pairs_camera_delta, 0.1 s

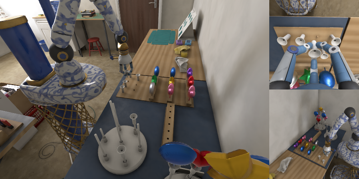R -55 -114 941, 8 76 64, 70 -50 51, 10, tips 0 -13 147, 12 7 148, -12 6 148. Base. Camera 600, -7 -76 -64

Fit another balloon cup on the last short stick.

position x=-9 y=-2 z=-51 rotation rx=+0.2 ry=+0.9 rz=+0.7 grip=-10 thumb thumb_x=+0 thumb_y=+7 thumb_z=-3 index index_x=-16 index_y=-9 index_z=-9 middle middle_x=+12 middle_y=-5 middle_z=-5 | base forward=+0 left=+0 turn_left=+0.0
